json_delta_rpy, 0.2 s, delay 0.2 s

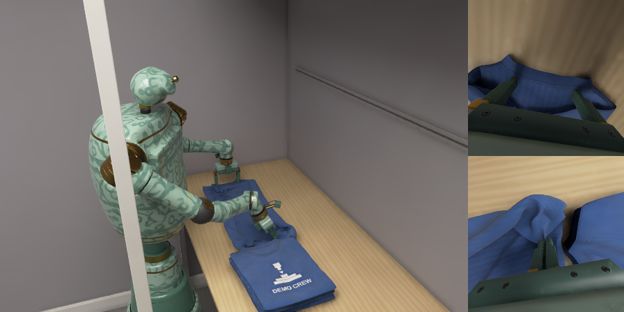R 475 142 28, 43 18 -88, 48 -87 6, 3. L 173 602 15, 0 0 -100, 87 50 0, 107. Base. Camera 653 -1358 1072, -20 89 -41, 98 20 -4

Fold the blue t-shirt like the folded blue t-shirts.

{"right": {"position": {"x": -0.2, "y": 0.2, "z": 4.8}, "grip": 0.04}, "left": {"position": {"x": -4.6, "y": 7.9, "z": -0.9}, "rotation": {"roll": 0.2, "pitch": -0.2, "yaw": -0.1}, "grip": 0.98}}
